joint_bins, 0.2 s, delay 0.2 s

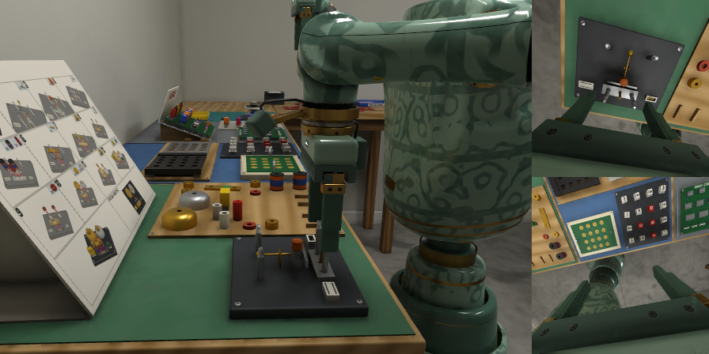R joints 131 58 -79 123 -110 144 -163, 331 -245 303, 0 0 -100, 0 -100 0, 110. L joints 100 84 -94 121 -125 106 3, 386 400 63, 0 0 -100, 0 -100 0, 83. Torso joints 295. Base. Camera 488 893 266, -6 -96 -27, -100 6 1

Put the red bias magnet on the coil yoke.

128 128 128 128 128 128 128 255 128 104 130 123 129 129 114 106 128 128 128 128
